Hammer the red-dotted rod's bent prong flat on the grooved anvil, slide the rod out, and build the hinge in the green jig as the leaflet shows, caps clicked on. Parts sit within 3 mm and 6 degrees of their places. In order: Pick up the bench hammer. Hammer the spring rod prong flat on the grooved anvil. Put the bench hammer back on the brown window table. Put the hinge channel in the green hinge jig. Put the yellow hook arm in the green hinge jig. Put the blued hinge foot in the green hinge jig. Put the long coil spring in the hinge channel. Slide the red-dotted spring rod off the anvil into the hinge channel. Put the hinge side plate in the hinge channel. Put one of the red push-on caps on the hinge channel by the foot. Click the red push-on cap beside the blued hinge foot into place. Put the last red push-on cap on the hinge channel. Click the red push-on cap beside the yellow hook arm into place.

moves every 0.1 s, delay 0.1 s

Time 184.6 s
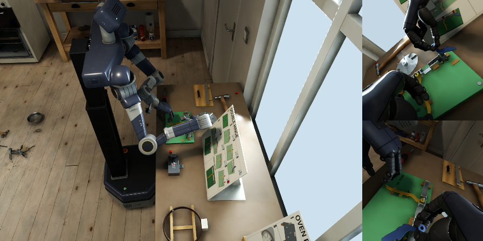C548 R510786492472596500503501600004t515536624i523552625m506557626r490543556l478542551e457756443 L474785512500600500400500493022t515472624i523434625m507435625r490460566l479461559e455762583

R498507502m499486493
R499501501
hold
hold
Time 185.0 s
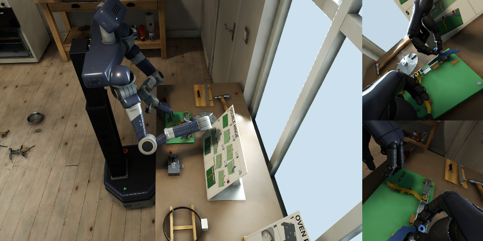C548 R510790493473596500502500600004t514535624i523551625m508557626r490543556l478542551e456757444 L474785512500600500400500493022t515472624i523434625m507435625r490460566l479461559e455762583

R499499501500501499500
R498499501500502498500t500517494m498486492
R497500501499502497500
R497500501499501497500
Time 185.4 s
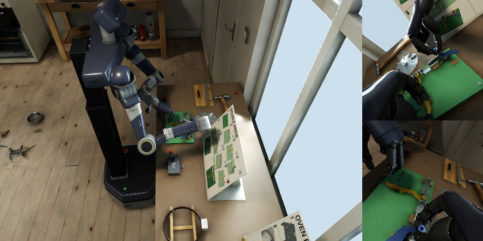C548 R510790493475597501504500600004t514535624i523551625m507557625r490543556l478542551e455758444 L474785512500600500400500493022t515472624i523434625m507435625r490460566l479461559e455762583

R498499501499501497500
R498499501500501497500
R498500501500502497500
R498500501499502497500
